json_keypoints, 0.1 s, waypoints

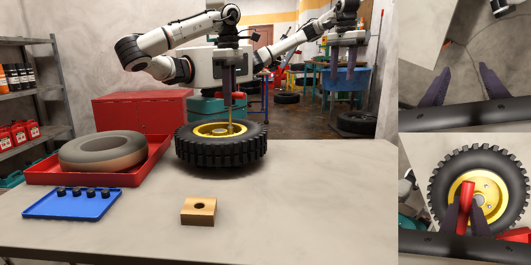R 352 -206 1042, 0 0 -100, 39 -92 0, 21. L 468 282 1078, 0 0 -100, -97 25 0, 62. Base. Camera 970 -781 1197, -78 56 -29, 60 80 -6
{"right": {"points": [352.2, -206.4, 1161.9, 344.3, -187.7, 1041.9, 360.1, -225.2, 1041.9]}, "left": {"points": [468.7, 282.4, 1197.9, 428.9, 292.5, 1078.0, 508.0, 272.5, 1077.8]}, "base": [0.0, 0.0, 0.000]}

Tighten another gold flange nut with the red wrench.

{"right": {"points": [352.0, -206.3, 1162.0, 353.0, -196.4, 1042.0, 351.0, -216.3, 1042.0]}, "left": {"points": [468.1, 283.1, 1197.6, 428.7, 293.5, 1077.6, 507.6, 272.7, 1077.6]}, "base": [0.0, -0.1, 0.000]}
